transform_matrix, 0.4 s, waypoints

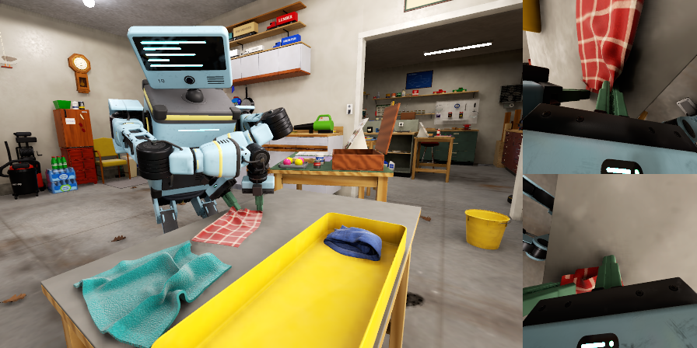R 420 125 15, -23 18 -96, 63 78 0, 0. L 388 44 20, 55 33 -77, -66 -39 -64, 4. Base. Camera 1165 -348 302, -83 54 -18, 55 84 -2
right matrix: -0.741 0.631 -0.229 0.420 0.604 0.776 0.184 0.125 0.293 -0.002 -0.956 0.015; gripper: 0.000
left matrix: 0.510 -0.663 0.549 0.388 -0.860 -0.392 0.326 0.044 -0.001 -0.638 -0.770 0.020; gripper: 0.004
base: 0.000 0.000 0.000

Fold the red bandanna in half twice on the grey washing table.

right matrix: -0.741 0.631 -0.230 0.420 0.604 0.776 0.183 0.126 0.294 -0.004 -0.956 0.010; gripper: 0.001
left matrix: 0.510 -0.663 0.548 0.383 -0.860 -0.392 0.325 0.040 -0.001 -0.637 -0.771 0.024; gripper: 0.006
